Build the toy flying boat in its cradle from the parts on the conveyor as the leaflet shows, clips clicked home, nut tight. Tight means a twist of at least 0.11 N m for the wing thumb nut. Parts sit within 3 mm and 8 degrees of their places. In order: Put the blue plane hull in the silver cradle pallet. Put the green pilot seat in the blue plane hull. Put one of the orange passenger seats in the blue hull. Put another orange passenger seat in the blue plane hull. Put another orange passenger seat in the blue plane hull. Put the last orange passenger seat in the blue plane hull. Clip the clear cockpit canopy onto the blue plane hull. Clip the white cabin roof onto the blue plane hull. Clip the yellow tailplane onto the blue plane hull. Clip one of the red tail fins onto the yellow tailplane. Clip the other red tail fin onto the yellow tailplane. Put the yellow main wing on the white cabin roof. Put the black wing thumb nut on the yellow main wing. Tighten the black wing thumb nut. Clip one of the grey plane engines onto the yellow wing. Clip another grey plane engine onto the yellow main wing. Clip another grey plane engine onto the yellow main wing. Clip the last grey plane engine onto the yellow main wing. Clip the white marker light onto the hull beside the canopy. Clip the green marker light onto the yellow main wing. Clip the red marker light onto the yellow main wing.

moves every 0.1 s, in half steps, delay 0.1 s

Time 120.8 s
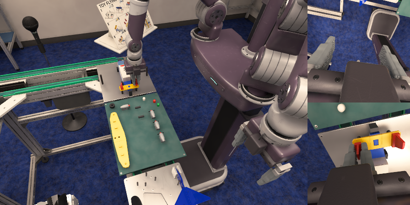C549 R479672435500600500404501471013e499548441 L560614305500600501469499595094e582513352

R502500501500500500500
hold
R501500503500500500507
R501502503500498500500
R504506502499498502500
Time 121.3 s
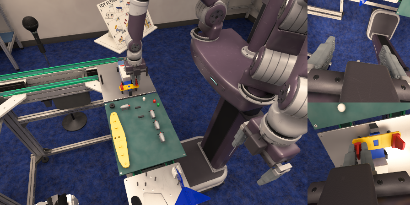C549 R479673435501600500405501470013e499549441 L560614305500600501469499595094e582513352

R502506501
R502506501
R502504501
R502504501
R502506501
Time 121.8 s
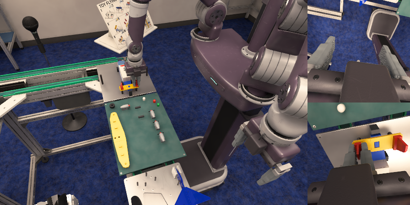C549 R479674435500600500405500470013e498550441 L560614305500600501469499595094e582513352

R502508501
R502508501
hold
R502504501
R501502503
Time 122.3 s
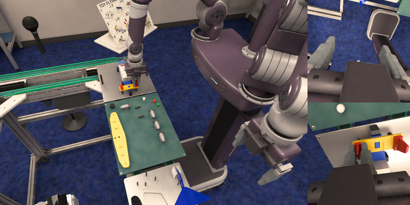C549 R479675435499600500405500470013e498551440 L560614305500600501469499595094e582513352

hold
hold
R502502501
hold
R502502501500498500509
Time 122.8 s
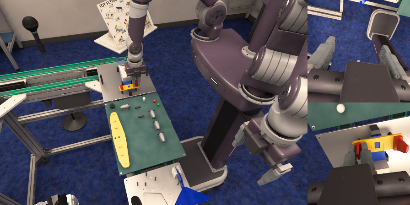C549 R479675435500600500405500470013e498551440 L560614305500600501469499595094e582513352

hold
R502502501498500499509
R502500501498500499509
R501496503
hold
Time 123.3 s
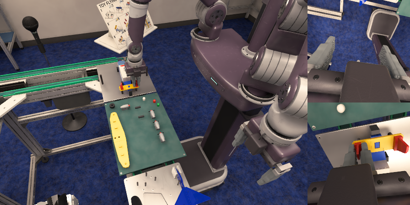C549 R479675435500600500405500470013e498550441 L560614305500600501469499595094e582513352

hold
R502498501
hold
hold
R504502502
R504504502500500500515
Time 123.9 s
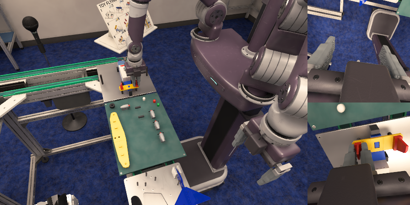C549 R479674435500600500405500469013e498550441 L560614305500600501469499595094e582513352

R502504501500500500510
hold
hold
R503494503
R503470503
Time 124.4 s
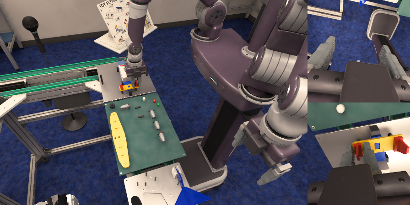C549 R479675435500600500405500469023e498551440 L560614305500600501469499595094e582513352

R501446498
R498428479
R493428456500500500540
R487450425501500498540
R480476402501500498540
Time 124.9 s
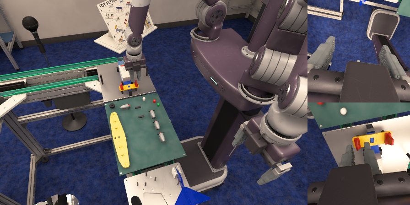C549 R478661429499600500405499469023e505540437 L560614305500600501469500595094e582513352

R478492390501500498540
R477496387500500500540
R480498386497500501535
R480500386
R481500389
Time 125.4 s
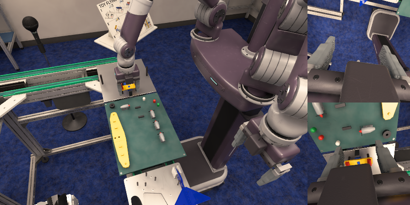C549 R473659403500600501405500469066e506544424 L560615304500600501469500595094e582513352

R481500389
R480500386
R479506388
R481524395497498501500
R485544410
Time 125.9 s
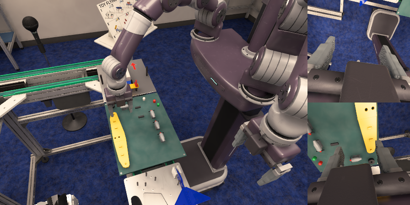C549 R467659374500600501405501469066e506557409 L560614304500600501469500595094e582513352

R491566446
R497578481
R501568498
R501546503
R501522503
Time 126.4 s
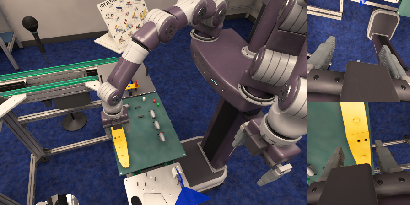C549 R465675361500600501405501469066e505578402 L560615304500600501469499595094e582512352

hold
R502500501500500500500
hold
hold
hold
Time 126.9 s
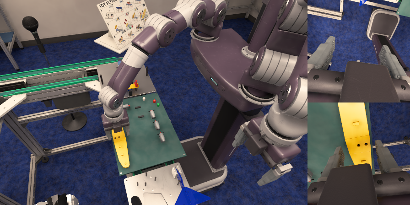C549 R465678361500600500405500469066e504581402 L560615304500600501469499595094e582513352

hold
R502498505
hold
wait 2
R501508503
R501518503
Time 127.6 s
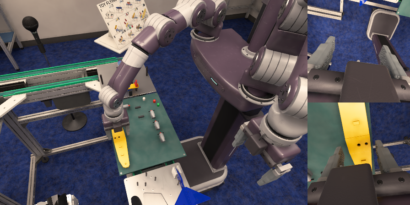C549 R465678361500600500405500469066e504581402 L560614304500600501469499595094e582513352

R501522503
R501516503499502502500
R501510503
R501504503
hold
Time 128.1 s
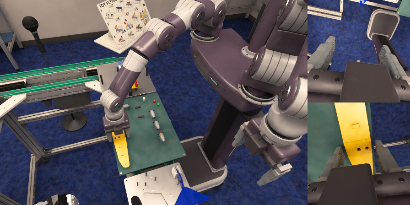C549 R465683361500600500405500469066e504585402 L560615304500600501469499595094e582513352

hold
R501498503500500500474
hold
hold
hold
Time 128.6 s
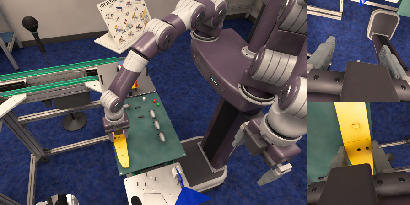C549 R465683361500600500405500469051e504585402 L560615304500600501469499595094e582513352

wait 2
R503474503
R500448509500502500500
R499422522500510500500
R502412540500518500500
R502424560501526498500
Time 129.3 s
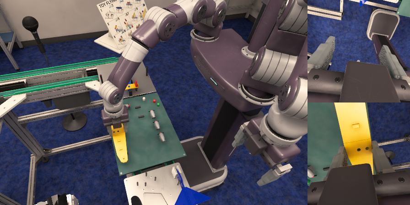C549 R465670365499600500403499476051e505570405 L560615304500600501469499595094e582513352

R500448574501532498500
R499472582501536498500
R497486582501538498500
R497494582503538499500
R499498581502536501500
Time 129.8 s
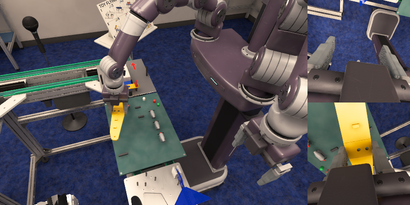C549 R464663383500600499400500504051e504558413 L560614305500600501469499595094e582513352

R501498581500536500500
R501498581500536500500
R499498581503538499500
R498498580503536499500
R498498580500536500500
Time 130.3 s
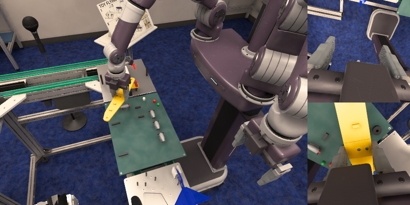C549 R464663405500600500408500540051e501550426 L560614305500600501469499595094e582513352

R499498581500536500500
R499498581502538501500
R499498581502536501500
R498498578500536500500e486488542 Le500502500
R500500579501536498500
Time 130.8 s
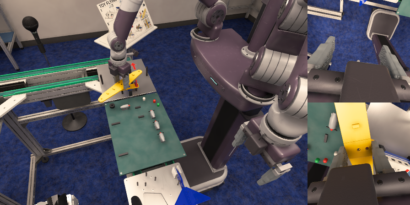C549 R463663424499600500424500565051e499547436 L560614305500600501469499595094e582513352

R499500581503536499500
R498498580502536501500
R498498578500536500500
R499498576500536500500
R500498570502532501500
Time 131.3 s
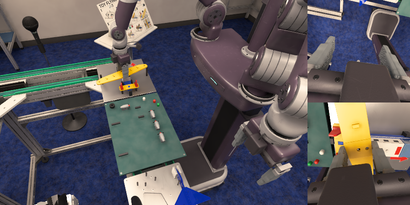C549 R462663444500600499449501586051e497545448 L560614305500600501469499595094e582513352

R501498562502528501500
R500498546502520501500
R500498530500514500500
hold
R502498505
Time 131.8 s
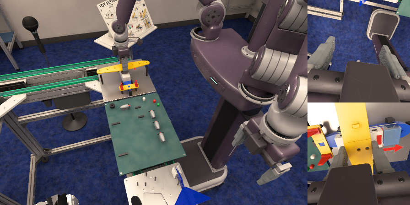C549 R462663457500600500468500595051e496545457 L560614305500600501469500595094e582513352

R502496501502500501500
hold
R502498501
hold
hold
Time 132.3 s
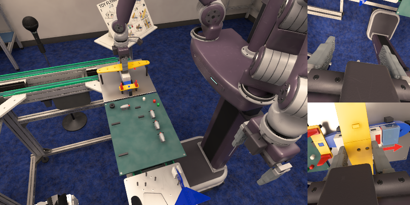C549 R462663457500600500468500595051e496545457 L560614305500600501469500595094e582513352

hold
R503498499
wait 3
R502500501
R502504501499502497500
R502504501
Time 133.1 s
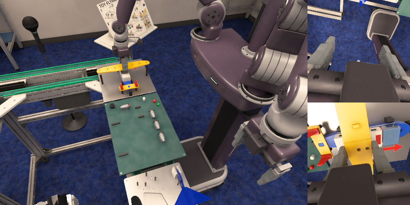C549 R462663457500600500468500595051e496546457 L560614305500600501469500595094e582513352

R502504501500500500500
R502504501
R504506502
hold
hold
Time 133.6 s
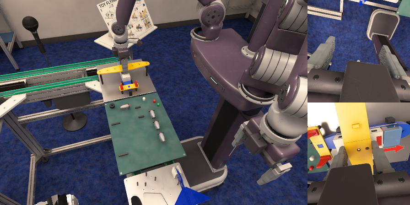C549 R462665457501600500468500595051e495547457 L560614305500600501469500595094e582513352

hold
R502498501
hold
R502502501
R502508501
R502510501
R502508501
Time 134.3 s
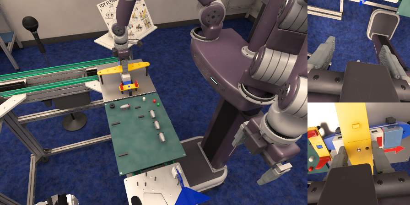C549 R462666457501600500468500595051e495548457 L560614305500600501469500595094e582513352

R502504501
R502504501
R502506501
R502508501
hold
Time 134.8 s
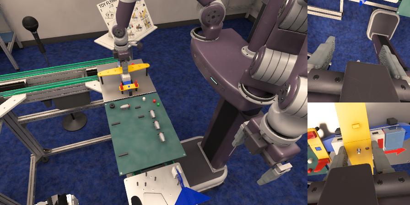C549 R462668457501600500468500595051e494549457 L560614305500600501469499595094e582513352

hold
hold
hold
R502500501500500500514
R502500501500500500511
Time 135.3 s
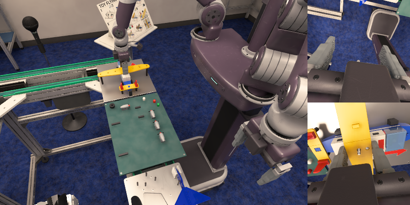C549 R462669457500600500468500595065e494550457 L560614305500600501469499595094e582513352

hold
hold
R502486501
R503466499
R497460481500492500500
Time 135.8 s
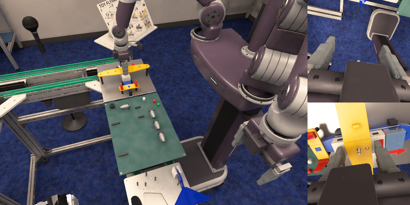C549 R462668456500600500468500595062e494549457 L560614305500600501469500595094e582513352

R491470450500478500500
R486484428500468500477
R483494418500464500500
R483498418500464500500
R483500418498464499500
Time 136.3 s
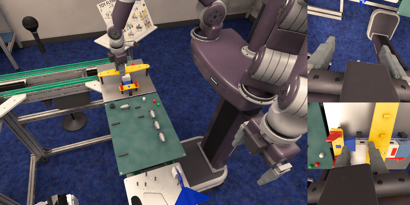C549 R459662441500600501447499585039e496546449 L560614305500600501469500595094e582513352

R484498421498464499500
R484498421497464501500
R483500418497464501500
R483502418497464501500
R484512421499466502500
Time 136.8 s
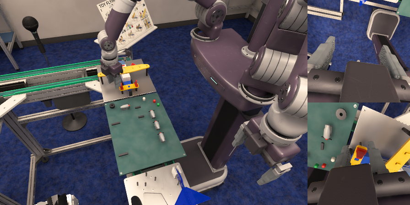C549 R454663420501600501423500564039e495551436 L560614305500600501469500595094e582513352

R485526426500466500500
R488544442498474499500
R495560472497486501500
R500560496
R500546504
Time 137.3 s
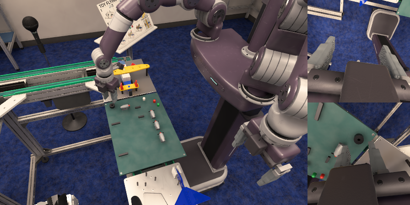C549 R451673405501600501411500545039e493563426 L560615304500600501469499595094e582513352

R502528505
R501512503
hold
hold
hold
R502512501
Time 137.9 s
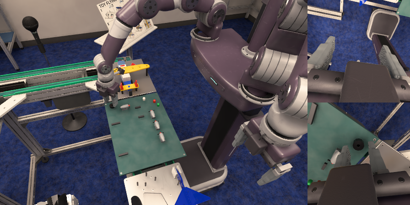C549 R451678406500600500411500546039e492568425 L560614305500600501469499595094e582513352

R504524502
R504526502
R501520503
R501512503
R502506501
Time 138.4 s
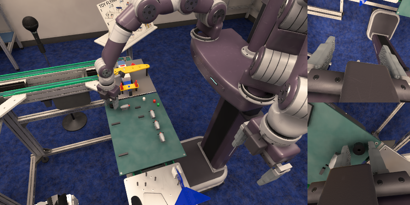C549 R451684406500600500411500546039e491573425 L560614305500600501469499595094e582513352

R502502501
hold
hold
R501498503500500500481
hold
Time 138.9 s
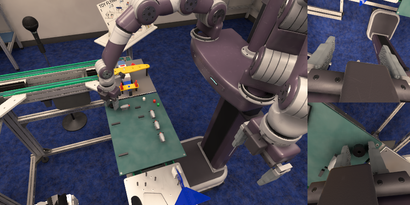C549 R451684405500600500411500546039e491573425 L560614305500600501469499595094e582513352

hold
hold
R502498501500500500495
hold
hold
hold
R501498503
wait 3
R503472503500498500500
R503442508500496500500
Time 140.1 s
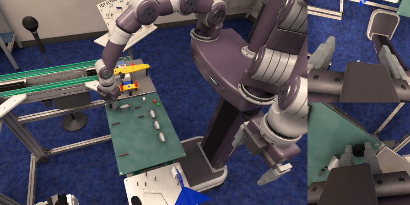C549 R451684406501600501411500545025e491573425 L560614305500600501469499595094e582513352

R506416522500490500500
R511408540500484500500
R515420561500474500500
R517444580501466498500
R520472589501462498500
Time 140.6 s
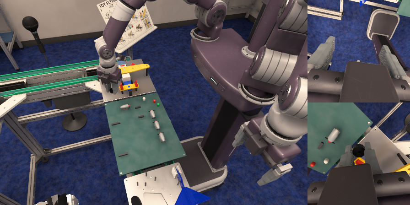C549 R454663417499600500404499528025e495552434 L560614305500600501469499595094e582513352

R520488589501460498500
R520498589501460498500
R520498589503460499500
R522500588503460499500
R521498586500462500500
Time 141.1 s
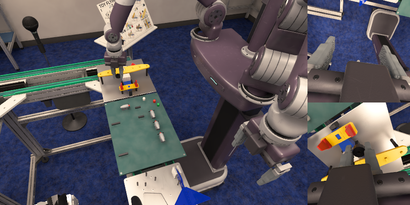C549 R458662438500600500400500496025e496547444 L560614305500600501469499595094e582513352

R519498581500464500500
R516498573502468501500
R513500554503476499500
R511500535501484498500
R505498518500492500500
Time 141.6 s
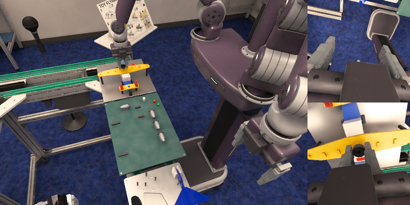C549 R462662455500600500405500470025e497545456 L560614305500600501469499595094e582513352

hold
hold
R504498502
hold
R502500501
R502502501502500501500
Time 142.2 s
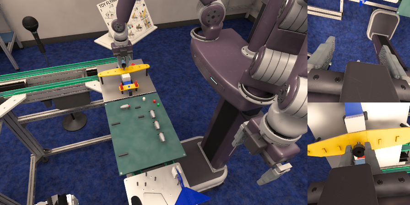C549 R462662457500600500405500467025e497545457 L560614305500600501469500595094e582513352

R502502501
R504502502
R502504501
R502504501
R502506501
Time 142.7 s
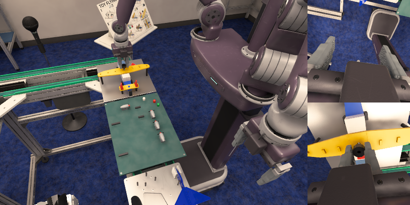C549 R462663457500600501405500467025e496546457 L560614305500600501469500595094e582513352

R502508501
R502510501
R502512501
R502506501
R502504501
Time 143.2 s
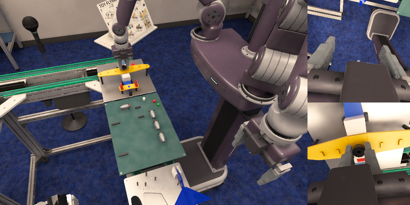C549 R462666456500600501405500467025e495547457 L560614305500600501469499595094e582513352

hold
hold
hold
hold
R502500501499544502500
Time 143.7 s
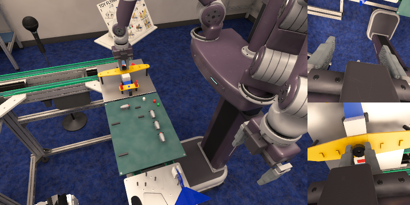C549 R462666456500600501405500467025e495548457 L560614305500600501469499595094e582513352

R502500501499590502500
R502500501499612502500
R502500501499612502500
R502500501499612502500
R502500501499612502500
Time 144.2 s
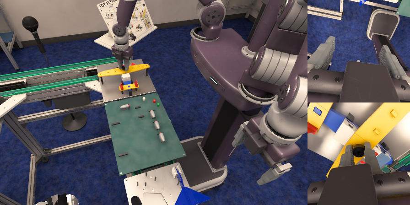C549 R462666456499600501412499547025e495548457 L560614305500600501469500595094e582513352

R502500501499612502500
R502500501499612502500
R502500501499614502500
R502500501499614502500
R502500501499612502500
